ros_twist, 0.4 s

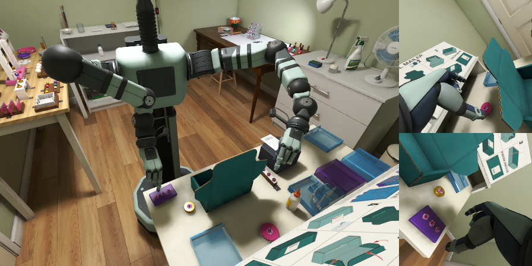R 449 -84 101, 12 -19 -97, 98 19 8, 49, tips 13 -3 104, 13 81 105, 5 37 63, -8 34 56. L 577 278 195, 18 -41 -89, -72 56 -41, 51, tips 13 4 104, 13 -82 106, 5 -37 62, -8 -34 56. Base. Camera 919 -78 670, -73 24 -63, 31 95 0

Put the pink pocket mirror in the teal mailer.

right_twist: {linear: {x: -0.003, y: 0.056, z: -0.096}, angular: {x: -0.33, y: 0.09, z: 0.10}}
right_gripper: {position: 0.050}
right_thumb: {thumb_x: 0.000, thumb_y: 0.000, thumb_z: 0.000}
right_index: {index_x: 0.000, index_y: 0.000, index_z: 0.000}
right_middle: {middle_x: 0.000, middle_y: 0.000, middle_z: 0.000}
right_ring: {ring_x: 0.000, ring_y: 0.000, ring_z: 0.000}
left_twist: {linear: {x: 0.061, y: -0.001, z: -0.068}, angular: {x: 0.46, y: -0.25, z: -0.47}}
left_gripper: {position: 0.051}
left_thumb: {thumb_x: 0.000, thumb_y: 0.000, thumb_z: 0.000}
left_index: {index_x: 0.000, index_y: 0.000, index_z: 0.000}
left_middle: {middle_x: 0.000, middle_y: 0.000, middle_z: 0.000}
left_ring: {ring_x: 0.000, ring_y: 0.000, ring_z: 0.000}
cmd_vel: {linear: {x: 0.000, y: 0.000}, angular: {z: 0.000}}
